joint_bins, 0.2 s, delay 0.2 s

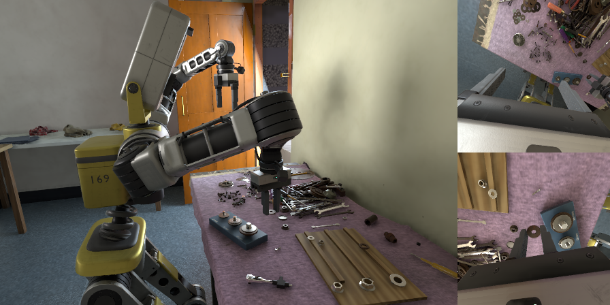R joints 116 28 -118 111 -73 69 -29, 389 -90 93, 0 0 -100, -97 -24 0, 26. L joints 157 51 -121 98 -47 110 -119, 340 271 373, 0 0 -100, 31 -95 0, 110. Torso joints 350. Base. Camera 119 -818 472, 19 95 -25, 98 -21 -4

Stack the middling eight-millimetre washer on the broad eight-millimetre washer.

129 106 137 136 129 123 158 1 128 128 128 128 128 128 128 255 128 128 128 128
